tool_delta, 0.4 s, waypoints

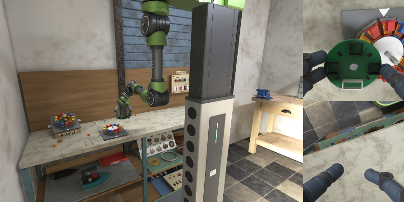R 534 222 1419, -1 100 0, -96 -1 -27, 66, tips 0 -21 146, 12 104 128, -12 21 147. L -216 392 1154, -7 100 -2, -93 -8 -36, 65, tips 0 42 145, 12 -41 146, -12 -41 146. Base. Camera 519, 0 23 97, 100 1 0

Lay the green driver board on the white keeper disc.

R500500500500500500499t500500500i500500500m500500500 L492577526498501484486t500494499i500505500m500505500 B500500501
